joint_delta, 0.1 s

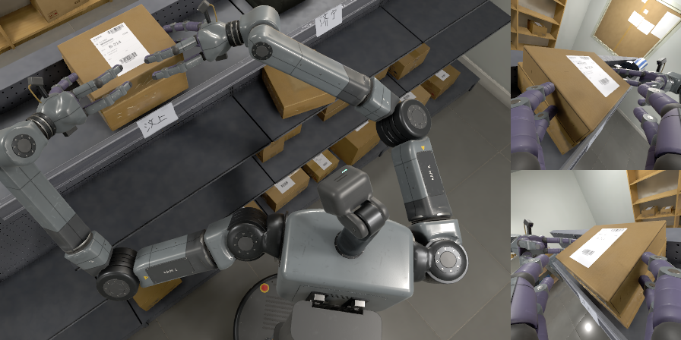R joints 102 -13 -64 71 111 -44 98, 464 510 1045, -16 94 -30, 92 4 -39, 151, tips 22 -88 176, 22 86 176, -22 87 176, -22 -88 176. L joints -48 58 108 92 -61 90 -94, 339 642 1050, 91 -28 -31, -10 -87 49, 138, tips 22 79 176, 22 -79 176, -22 -78 176, -22 79 176. Torso joints 924. Camera -255 185 1919, 43 5 -90, 14 -99 1

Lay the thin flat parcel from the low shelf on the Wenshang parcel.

R484483519481520485465488t500499500i500486504m500481506r500500500 L507505481492522498487485t500501500i500516504m500513503r500500500
